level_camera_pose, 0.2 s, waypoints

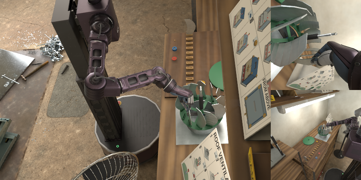R 25 1160 793, 11 80 -59, 99 -14 -1, 0, tips 13 34 105, 15 44 106, 6 37 55, -9 35 49, -18 34 44. Base. Camera 1356, -14 77 62, 98 18 0
R506790448511580441599486499000t500500500i500500500m500500500r500500500l500500500 B500500500

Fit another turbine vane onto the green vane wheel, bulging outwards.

R507790448511580441599486500001t503510496i500492497r501499501
